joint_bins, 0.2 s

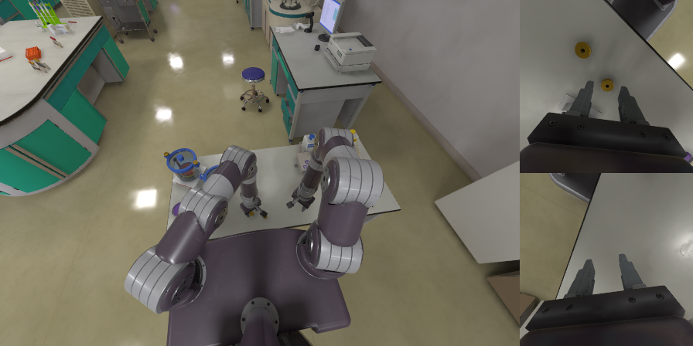R joints 16 38 62 82 14 -2 22, 323 -269 94, 0 -1 -100, 80 60 -1, 45. L joints -36 83 -1 98 7 0 55, 350 -22 41, 0 0 -100, -44 90 0, 46. Torso joints 954. Base. Camera 11 -13 965, 52 -8 -85, -16 -99 0

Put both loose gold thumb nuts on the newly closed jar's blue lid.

128 128 128 128 128 128 128 123 128 136 126 125 131 124 125 125 128 128 128 128
